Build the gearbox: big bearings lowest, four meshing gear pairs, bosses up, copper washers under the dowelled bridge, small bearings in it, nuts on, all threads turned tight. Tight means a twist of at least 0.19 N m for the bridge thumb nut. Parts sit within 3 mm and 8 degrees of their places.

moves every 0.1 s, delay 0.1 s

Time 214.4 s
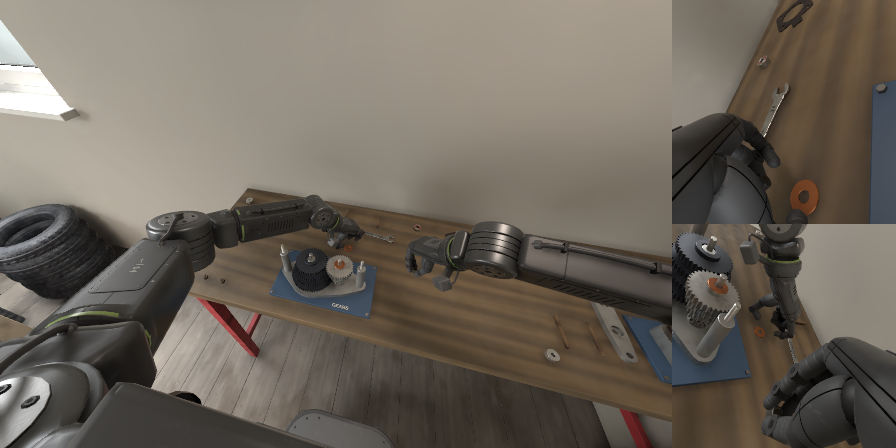C546 R543614325501600500451501587004t513531605i521546606m505548605r491536549l482534544e618558262 L510646368500600500413500452025t514487591i513435591m505463562r492466555l483467550e432581316

hold
hold
hold
R500500498
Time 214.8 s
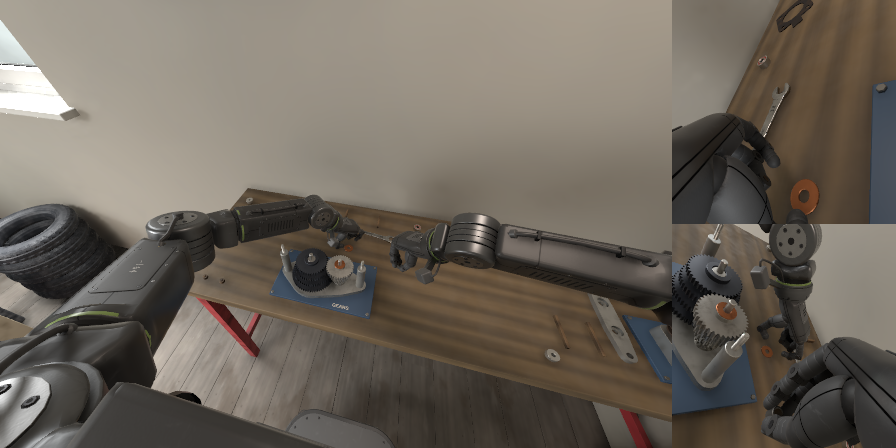C546 R537613327500600500448500585004t513531605i521546606m505548605r491536549l482534544e613558269 L510646368500600500413500452025t514487591i513435591m505463562r492466555l483467550e432581316

Rt500508497i498495498m501496498l500501500
L500500499
L500506499
L500511499
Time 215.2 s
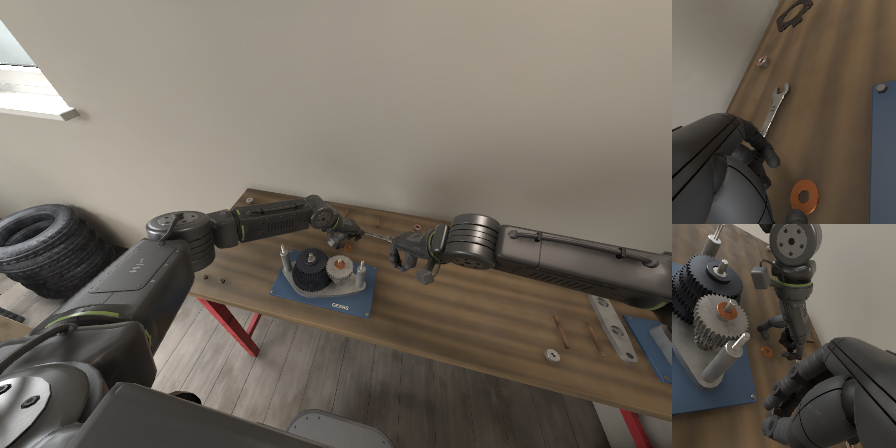C546 R537613326500600500448500585004t513530604i520546606m506548605r491536549l482535544e613559269 L510647368500600500413500452025t514487591i513435591m505463562r492466555l483467550e432581316

L500514499
L500514499t500497499i500503500
L500510498t500495499i501505500
L499506499
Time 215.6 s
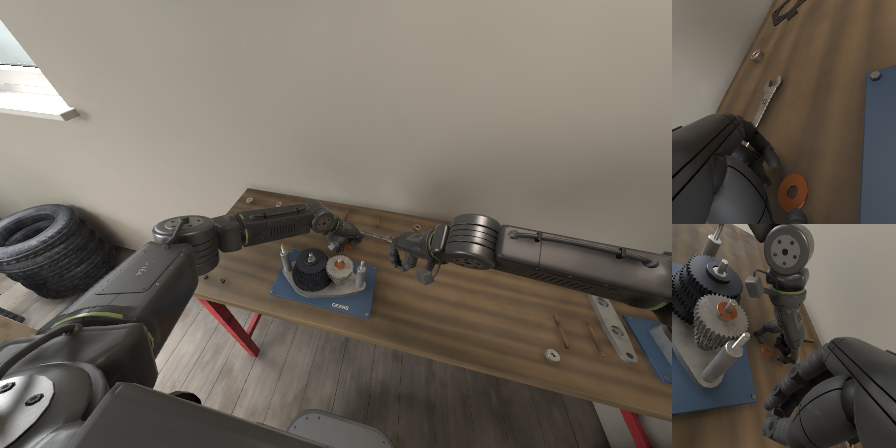C546 R537614326500600500448500585004t513530604i520546606m506548605r491536549l481535544e613559269 L510651368500600500412500452023t514485591i513436591m505463562r492466555l483467550e433583315

Lt500497500i501505500
Li500505500
Lt500499500
Lt500497500i500504500
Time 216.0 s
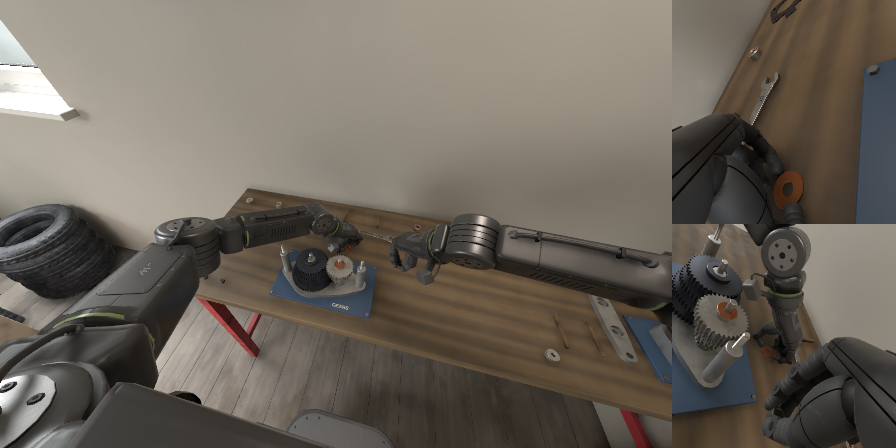C546 R537613327500600500448500585004t513530604i520546606m506548605r491536549l481535544e613559269 L510652368500600500413500452016t514481590i514443591m505463562r492466555l483467550e434584315

Lt500496500i500504500
Ri500496499 Lt501496500i501504500
Lt500501500i500500501
Lt500498499i500503499m500500499r500500499l500500499
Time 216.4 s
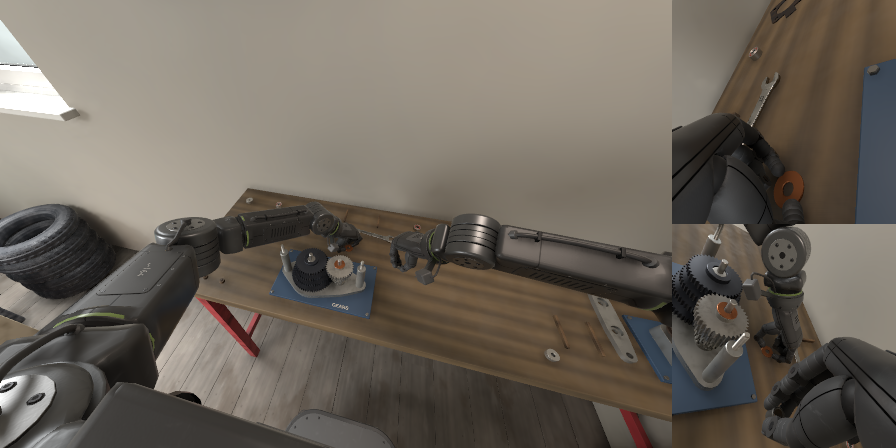C546 R537614327500600500448500585004t513530604i520546606m506549605r491536549l481535544e613559269 L510652369500600500413500452013t514479591i515445591m505463562r492466555l483467550e434584315

Lt500497498i500504498m500500497r499500497l500500498
Lt501495499
R496498501 L500496499m500500497l500500498
R489495503 L500488499i501505499m500500497r500500498l500500498
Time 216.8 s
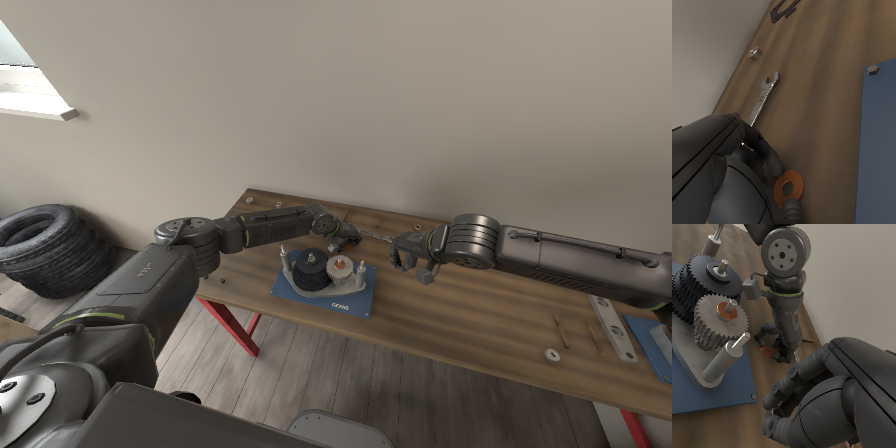C546 R537613327500600500448500585004t513530604i521546606m506549605r491536549l481535544e614559269 L510652369500600500413500452012t514479591i514445591m505463559r491466553l482467548e434584315

R478491505e484496519 L499473498t500496498r500500498
R465487507e477493527 L498457497
R456487509501501499500 L495445494500499500500i501505498m500500497r500500498l501499498
R452492511 L490439491e476469503
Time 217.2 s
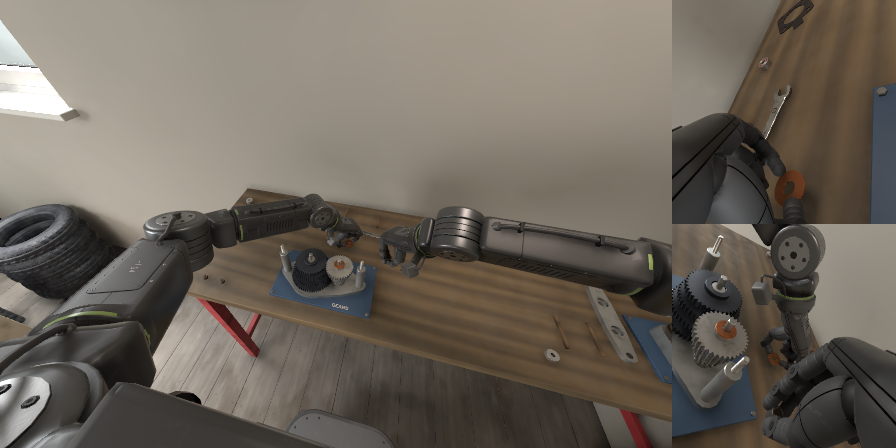C546 R529611329500600500448500585004t513530604i521546606m506549605r491536549l481535544e609557274 L509643368500600500413500451012t514478591i515445592m505463557r491466551l482467546e431580316

R459501510 L483440484500499500500
R473511506 L474446476500499500500m500499499r500499499l500499499
R487514502 L466458467
R496510499 L459472461499498500500
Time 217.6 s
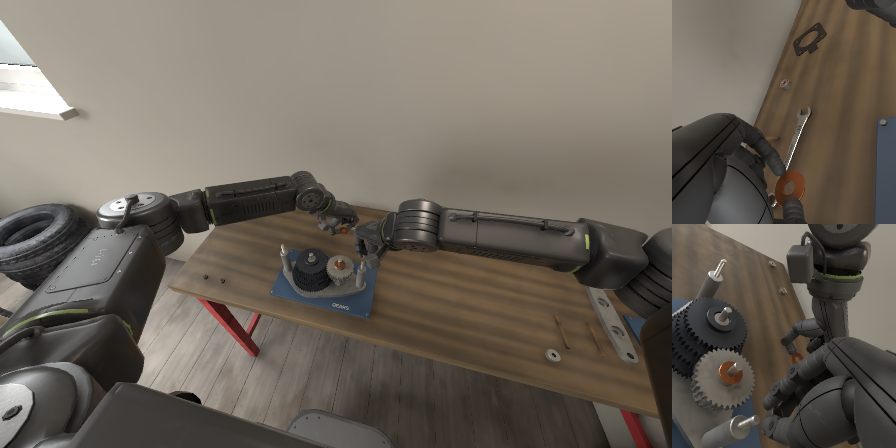C547 R517611332501600500448500586004t513530604i521546606m506549605r491536549l481535544e599558283 L504624362500600501413501450012t514478591i515445592m505463554r492465549l482466544e421570315

R500504499 L454485456
L452494455
L456498458499499500500
L463500465
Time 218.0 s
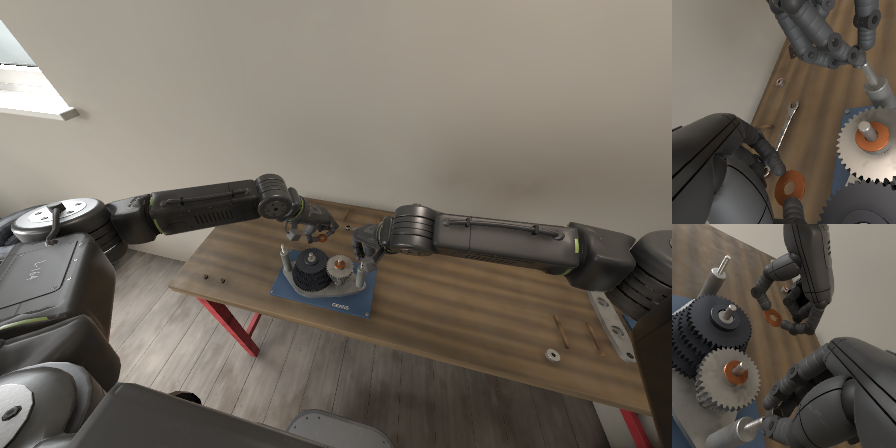C546 R516613332501600500448500586004t513530604i521546606m506549605r491536549l481535544e598560284 L488618349500600501414501449012t514478591i515445592m505462554r492465549l482465544e404566306

L475500475
L487500486
Rt502508498i498496498
hold
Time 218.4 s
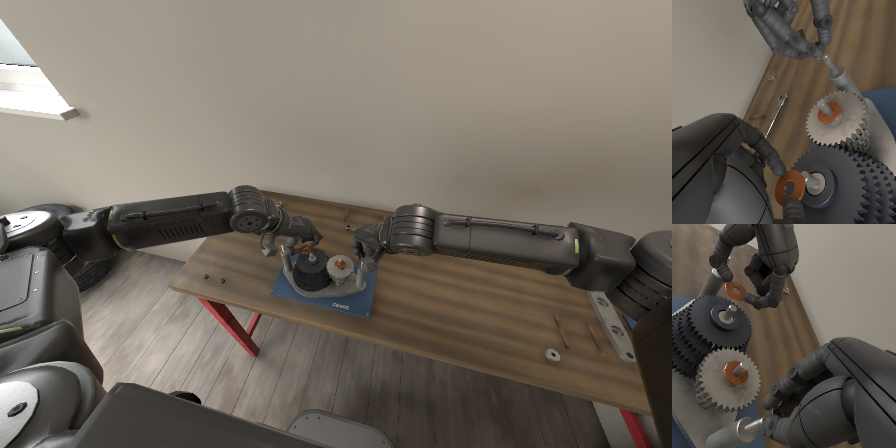C546 R516613332501600500448500586004t513530604i521546606m506549605r491536549l481535544e598560284 L480618341501600500415501448012t514478591i515445592m505462554r492465549l482465544e394564297

hold
hold
hold
hold
R501500498
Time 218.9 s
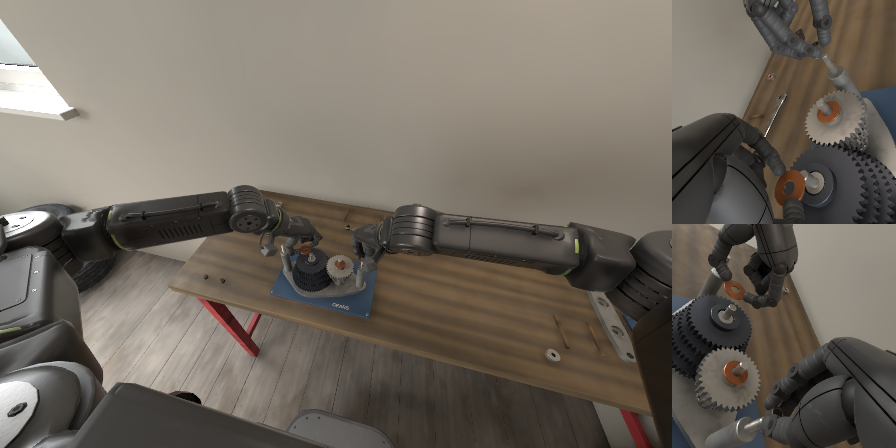C546 R516613332501600500448500586004t514530605i520546606m506548605r491536549l481535544e598560284 L480619341500600500415500448012t514478591i515445592m505462554r492465549l482465544e394564297

R502500498 L501500498
hold
R502499498
R501499498 L501499499
hold
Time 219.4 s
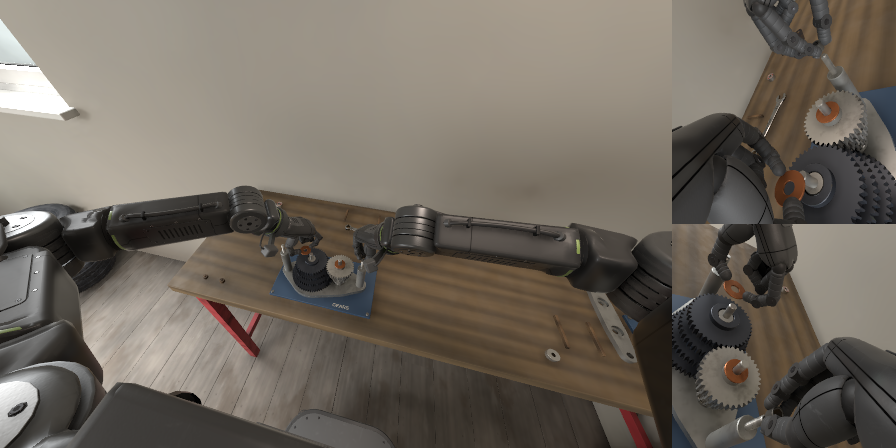C546 R516613332501600500448500586004t514530605i520546606m506548605r491536549l481535544e598560284 L480619341500600500415500448012t514478591i515445592m505462554r492465549l482465544e394564297

Rt500508498m499495498
hold
R500501499
R500504499
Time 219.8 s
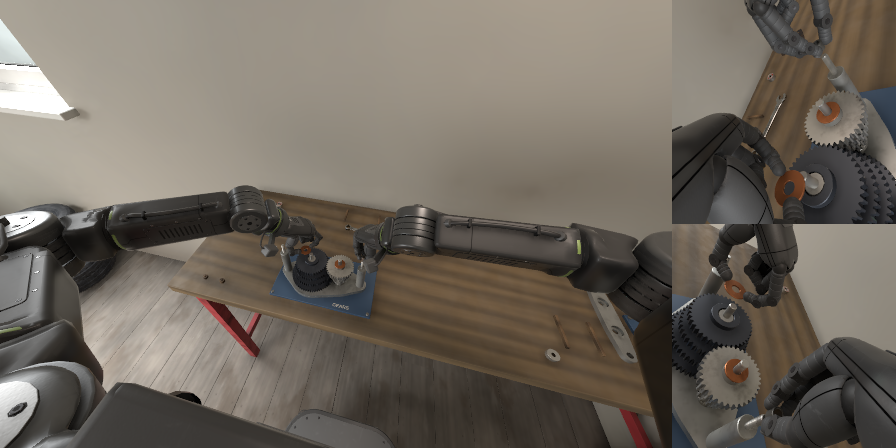C546 R516613332501600500448500586004t513530605i520546605m505548605r491536549l481535544e598560284 L480619341500600500415500448012t514478591i515445592m505462554r492465549l482465544e394564297

R500505499
R500506499
R500505499
R500505499
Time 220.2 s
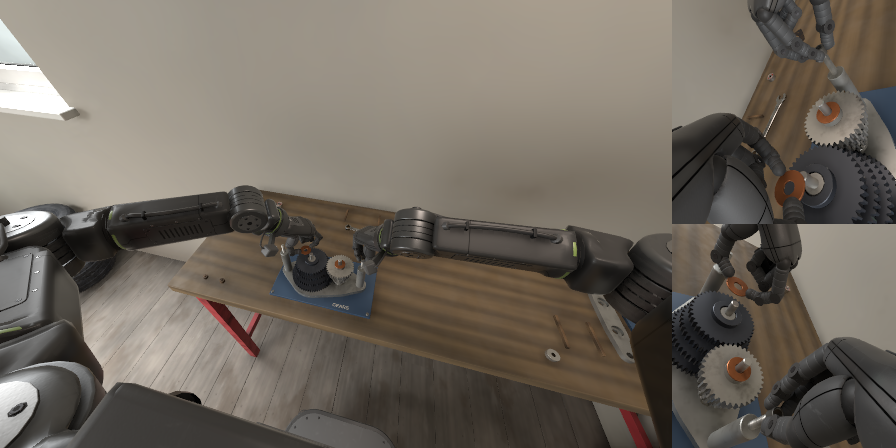C546 R516615332501600500448500586004t513530605i520546605m505548605r491536549l481535544e598561284 L480619341500600500415500448012t514478591i515445592m505462554r492465549l482465544e394564297

Lt499497499i501506497r500499499
hold
hold
R501504499t499508497i499496499 L506494498e504496505
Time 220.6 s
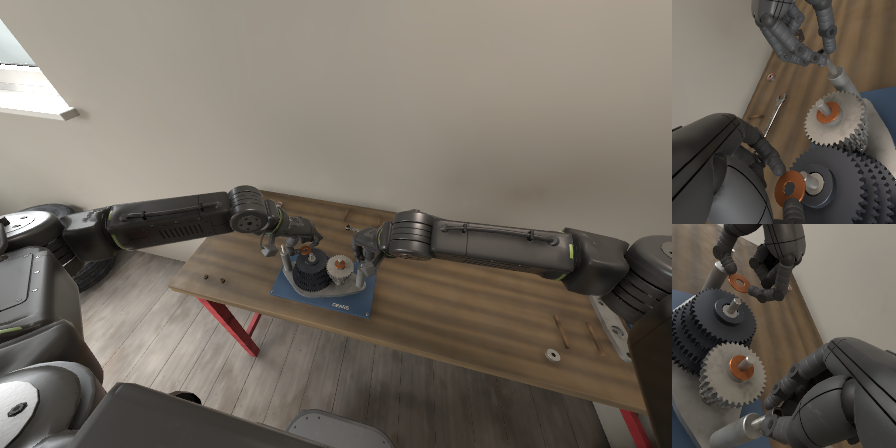C546 R516616332501600500448500586004t513530605i520546605m505548605r491536549l481535544e598562284 L480619341500600500415500448012t514479591i515445592m505462554r492464548l482465544e394564297

R501508498 L511491498
R501512498 L512497498
R501513499 L509509498
R501513499 L505512498
